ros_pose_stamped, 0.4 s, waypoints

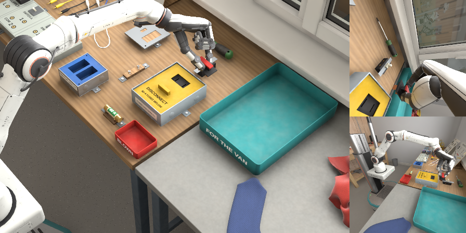R 845 -108 127, -4 -68 -74, 100 -9 3, 1, tips 22 49 177, 24 78 177, 9 64 88, -14 61 79, -31 60 72. Base. Camera -127 -1044 1394, 44 49 -75, 75 -67 0
pose: {position: {x: 0.8450, y: -0.1076, z: 0.1267}, orientation: {x: 0.691, y: 0.624, z: -0.257, w: 0.257}}
gripper: {position: 0.0010}
thumb: {thumb_x: 0.0215, thumb_y: 0.0486, thumb_z: 0.1769}
index: {index_x: 0.0235, index_y: 0.0776, index_z: 0.1770}
middle: {middle_x: 0.0091, middle_y: 0.0642, middle_z: 0.0883}
ring: {ring_x: -0.0141, ring_y: 0.0607, ring_z: 0.0792}
little: {little_x: -0.0313, little_y: 0.0595, little_z: 0.0719}
base: {forward: 0.0000, left: 0.0000, turn_left: 0.000}

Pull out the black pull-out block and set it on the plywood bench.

pose: {position: {x: 0.8965, y: -0.1425, z: 0.0829}, orientation: {x: 0.693, y: 0.621, z: -0.255, w: 0.263}}
gripper: {position: 0.0000}
thumb: {thumb_x: 0.0284, thumb_y: 0.0986, thumb_z: 0.1519}
index: {index_x: 0.0312, index_y: 0.0377, index_z: 0.1549}
middle: {middle_x: 0.0090, middle_y: 0.0642, middle_z: 0.0884}
ring: {ring_x: -0.0145, ring_y: 0.0606, ring_z: 0.0791}
little: {little_x: -0.0306, little_y: 0.0591, little_z: 0.0723}
base: {forward: 0.0000, left: 0.0001, turn_left: 0.000}
